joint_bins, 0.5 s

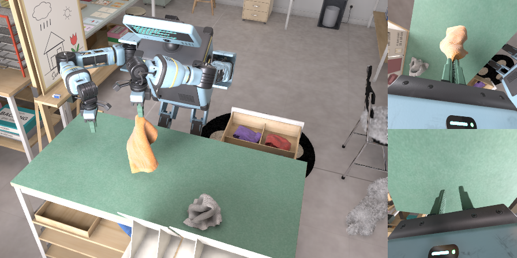R joints 123 50 -90 104 -86 93 123, 508 -256 941, -1 0 -100, 94 35 -1, 31. L joints 141 1 -84 48 103 -110 -27, 581 26 1143, 0 1 -100, -97 -22 0, 4. Torso joints 386. Base. Camera 1663 538 2019, -75 -20 -63, -28 96 4

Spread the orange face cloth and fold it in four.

128 128 128 128 128 128 128 73 128 128 128 128 128 128 128 0 128 128 128 128
